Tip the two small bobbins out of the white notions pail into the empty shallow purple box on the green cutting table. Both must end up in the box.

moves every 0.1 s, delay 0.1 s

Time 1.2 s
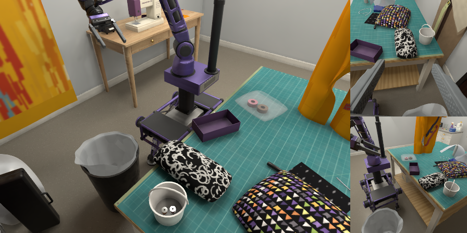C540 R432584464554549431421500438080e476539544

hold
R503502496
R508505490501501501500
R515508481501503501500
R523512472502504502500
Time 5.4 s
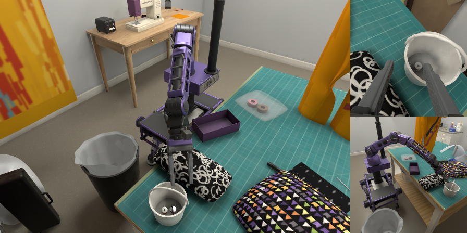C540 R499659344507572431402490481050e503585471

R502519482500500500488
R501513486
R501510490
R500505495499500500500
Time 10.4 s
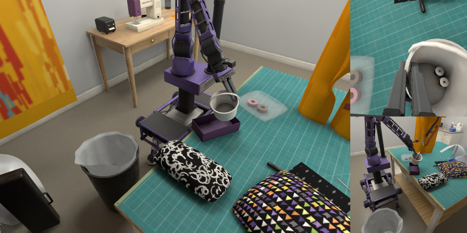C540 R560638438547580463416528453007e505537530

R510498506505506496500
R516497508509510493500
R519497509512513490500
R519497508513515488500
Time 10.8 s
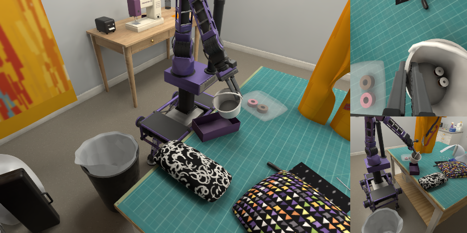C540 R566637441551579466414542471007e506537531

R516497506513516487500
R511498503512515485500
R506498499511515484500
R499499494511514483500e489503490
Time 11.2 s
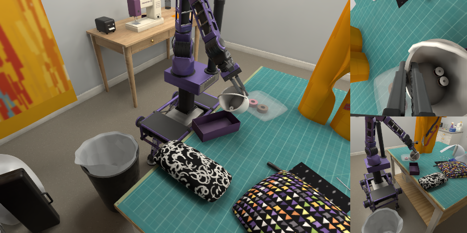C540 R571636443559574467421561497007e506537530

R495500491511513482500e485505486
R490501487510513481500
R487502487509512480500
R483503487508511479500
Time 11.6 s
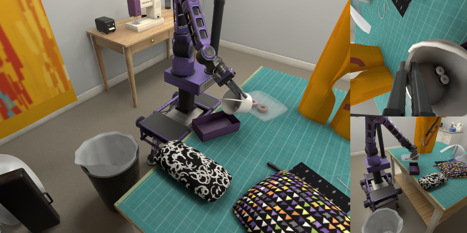C540 R567636438572559464447581525007e498540522

R481505489507510479500
R481506490506509479500
R481506492506507480500
R482505494505505481500
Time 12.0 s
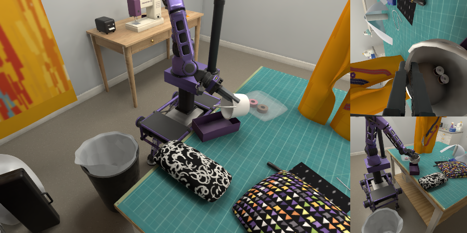C540 R560638434581540458475590537007e490544514

R484505496504504482500
R484505497504503483500
R484504497504502483500
R485503497503501483500
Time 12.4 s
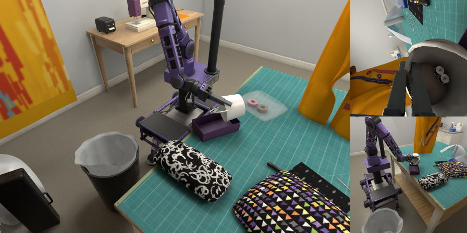C540 R551640432588517455506590544007e475555503

R486502497503501484500
R487502498503500486500
R489502498502500488500
R492502498502500490500
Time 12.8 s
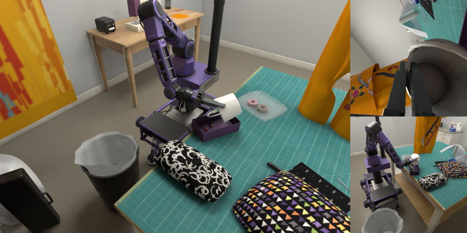C540 R546641431589501454523585547007e467563498

R494502499501500493500
hold
R500500500500500499500
hold
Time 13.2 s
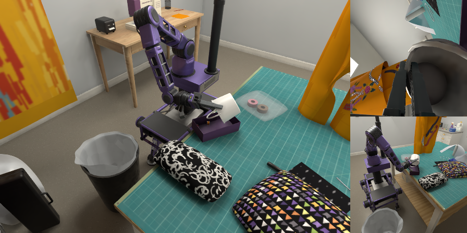C540 R544642430589494454530582548007e463569495

R500500500
hold
R503499501500500504500
R507498501499500508500
R513497502498500513500
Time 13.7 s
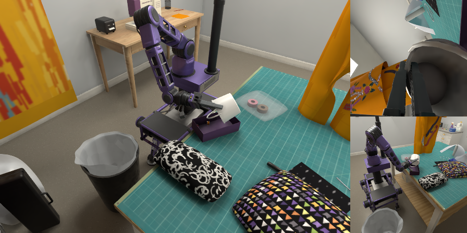C540 R544642430589495454529583548007e464568495

R516497503497500518500
R519496504496499521500
R520496504495498522500
R521495505495496522500
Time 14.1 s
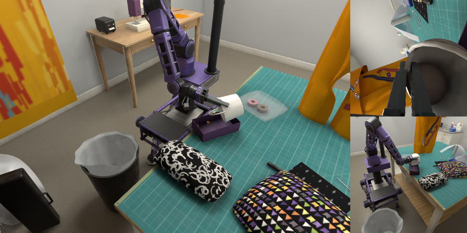C540 R551640432588516455506590544007e475556502

R521493506495495522500
R519493506495495521500
R519493507494494520500
R518494509494492520500
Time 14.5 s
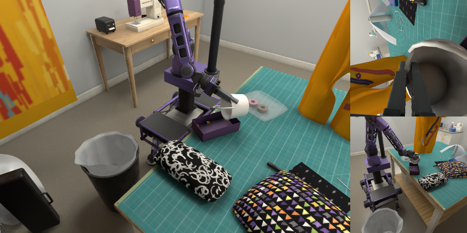C540 R561637434580544459469588535007e492543516

R517495510494491520500
R514496511493490519500
R513498512492489518500
R510499512491488517500
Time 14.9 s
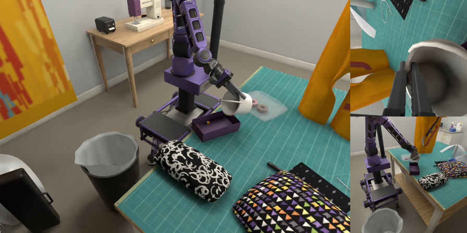C540 R569636439569563465440577520007e501538525

R507499510491488516500
R501500507490488516500
R497502503490487515500
R493502500489486514500
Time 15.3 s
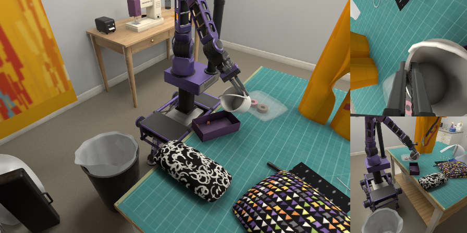C540 R571635443559573466422563499007e504537529

R489502497489485513500
R484502495488485513500
R481504492488485512500
R477504489487486511500
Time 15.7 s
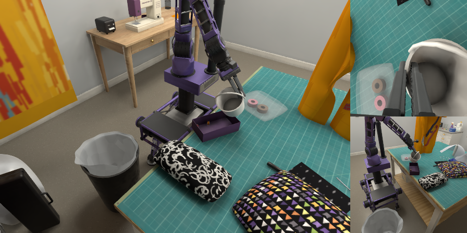C540 R565637441550579465414540468007e505537530

R474504483486486510500
R470503477485486510500
R466502470485488509500
R464500462485491508500
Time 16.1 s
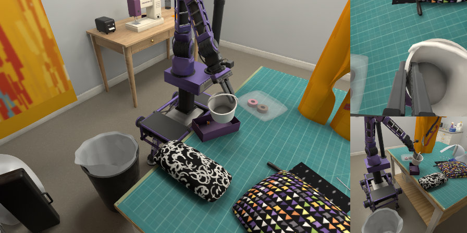C540 R555638434546579459418520446007e502537529

R464498454486495507500
R466497450489499506500
R468497449491502505500
R471497448493505503500
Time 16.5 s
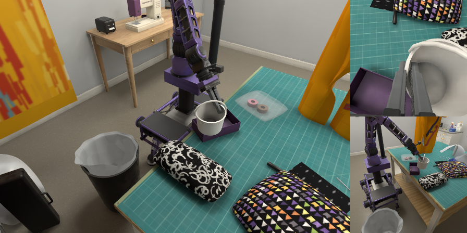C540 R539638415542575448423499437007e495541519

R472498447495507502500
R474499446497509502500
R475499446498511501500
R476499446499511500500
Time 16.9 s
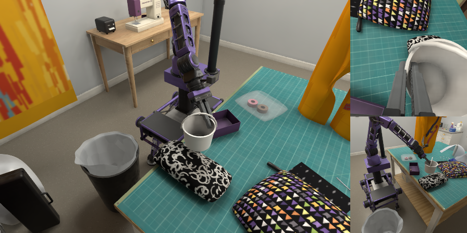C540 R524637389532572439416491446007e495550503

R475500445499511500500
R476500446499512500500
R476499446499512500500
R475498446499511500500
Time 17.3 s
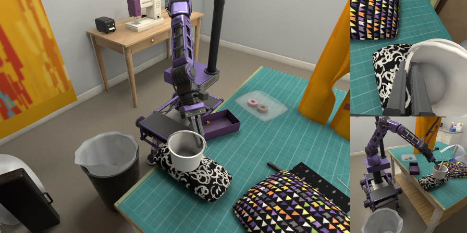C540 R514637368522572434409491459007e500558491

R475501446499511500500
R477510450499511500500
R481522456499510500500
R488538472499507499500
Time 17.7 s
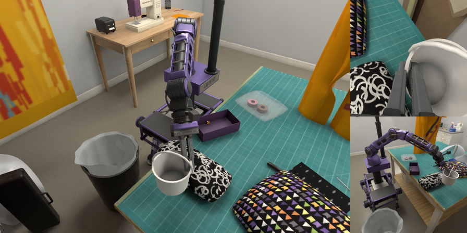C540 R503639345511572432404490474007e504578475

R496549487
R499545496
R500537499500501500500
R500526500
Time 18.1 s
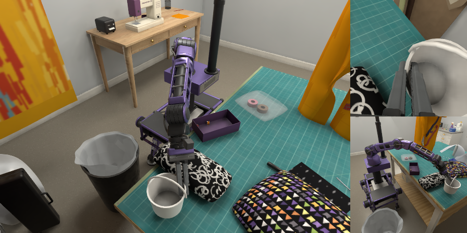C540 R499658337508571430402491480007e504594467

R500517501
R499508501
R500502500
hold
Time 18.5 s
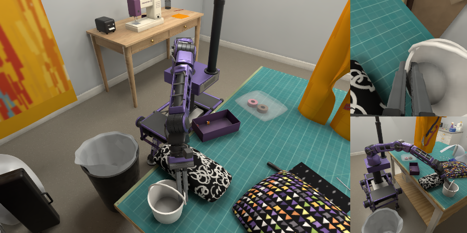C540 R499666337507572430402491481007e504597466

hold
R500501500500500500538
hold
hold
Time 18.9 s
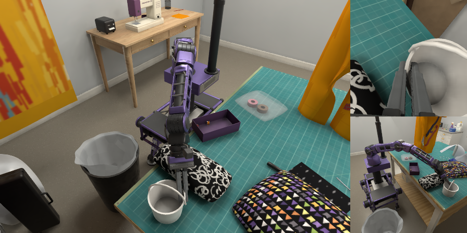C540 R499666337507572431402491481007e504597466

hold
hold
hold
R500496503
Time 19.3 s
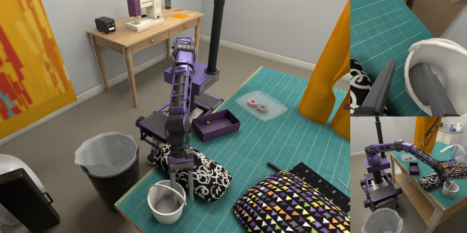C540 R499666337507572431402491481045e504597466

R499490509
R498480518
R497472526e492454521
R497463529e492452525
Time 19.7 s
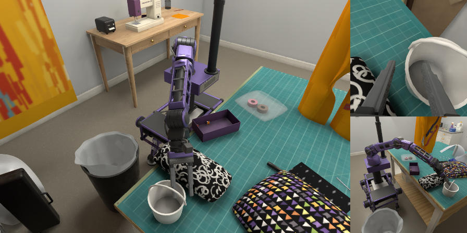C540 R499662341507572431402491481045e504589469

R497458528500499500500e498455527
R497458525e501462526
R497459521e502470524
R498467516e502478519
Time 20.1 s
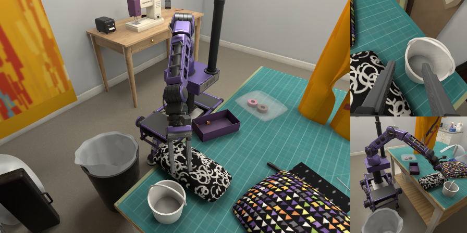C540 R497644353507571430402490480045e502569481

R499476511e502485513
R499486506e501492507
hold
hold
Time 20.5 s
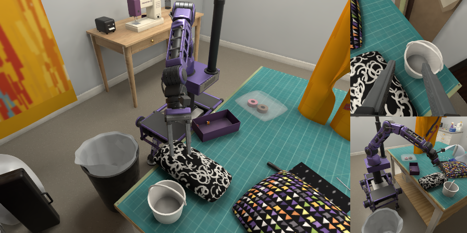C540 R497633359507571430402490480045e503562487

hold
R500500500
hold
hold
